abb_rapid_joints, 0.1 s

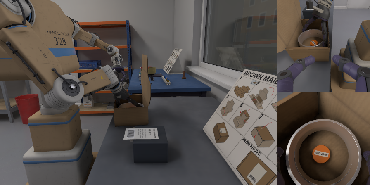R joints 30 7 -59 93 -39 -59 147, 373 57 53, 39 45 -80, 75 -66 0, 126, tips 0 -84 140, 0 83 141. L joints 44 79 -72 109 -33 35 126, 297 256 165, 8 -86 -50, -100 -9 0, 34, tips 0 25 146, 0 -25 147. Torso joints 529. Base. Camera 398 -804 364, 3 97 -26, 100 -3 -3
T_ROB_R: MoveAbsJ [30.1,6.5,-59.4,93.2,-38.7,-59.1,146.7], vmax, fine, tool0;
T_ROB_R: g_MoveTo 126.1;
T_ROB_R: Set_thumb [0.0,-83.8,140.4];
T_ROB_R: Set_index [0.0,83.2,141.0];
T_ROB_L: MoveAbsJ [44.1,79.3,-72.3,109.3,-32.9,35.2,126.0], vmax, fine, tool0;
T_ROB_L: g_MoveTo 33.5;
T_ROB_L: Set_thumb [0.0,25.2,145.9];
T_ROB_L: Set_index [0.0,-24.9,146.8];
Set_torso [528.5];
Set_base [0.0,0.0,0.0];

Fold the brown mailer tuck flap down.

T_ROB_R: MoveAbsJ [29.6,12.3,-63.9,101.1,-27.6,-56.5,142.8], vmax, fine, tool0;
T_ROB_R: Set_thumb [0.0,-84.0,140.4];
T_ROB_R: Set_index [0.0,83.8,140.9];
T_ROB_L: MoveAbsJ [44.1,79.3,-72.3,109.4,-32.8,35.1,126.0], vmax, fine, tool0;
T_ROB_L: g_MoveTo 33.9;
T_ROB_L: Set_thumb [0.0,25.3,145.9];
T_ROB_L: Set_index [0.0,-24.3,146.5];
